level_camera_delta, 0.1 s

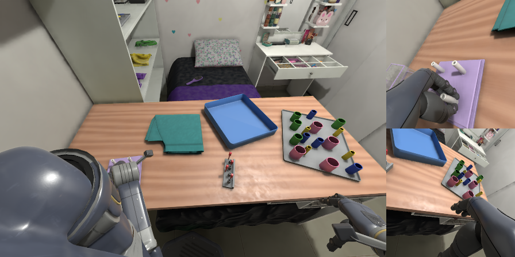R 372 480 80, 0 100 0, 41 0 91, 96, tips 15 -12 123, 21 106 124, 4 106 125, -13 107 122, -28 104 102. L -280 635 277, 0 100 0, 78 0 -63, 1, tips 14 -37 124, 25 -54 126, 6 -51 125, -10 -43 56, -22 -42 51. Base. Head 24 49. Camera 665, 0 75 66, 100 0 0

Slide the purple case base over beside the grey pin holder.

R500500500500500500500 L518501487500482500499t503490497i496510496m499505498r500501500l500500500 B500500500
